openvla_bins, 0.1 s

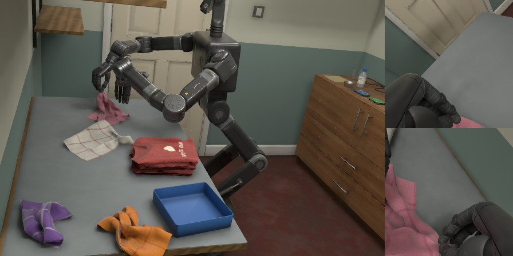R -454 -194 2036, -13 91 40, -71 20 -68, 0, tips 19 48 121, 24 58 125, 6 51 125, -13 50 122, -27 53 109. L -321 -127 1951, -13 91 40, 5 41 -91, 0, tips 14 -55 120, 22 -50 125, 5 -40 120, -12 -51 122, -28 -52 110. Base. Camera 784, 13 -91 -40

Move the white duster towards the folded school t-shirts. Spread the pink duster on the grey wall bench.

128 128 128 128 127 128 0 128 128 128 128 128 128 128 128 128 128 128 128 128 128 128 128 128 128 128 128 128 0 127 131 129 129 126 129 128 127 129 128 128 128 128 128 128 128 128 128
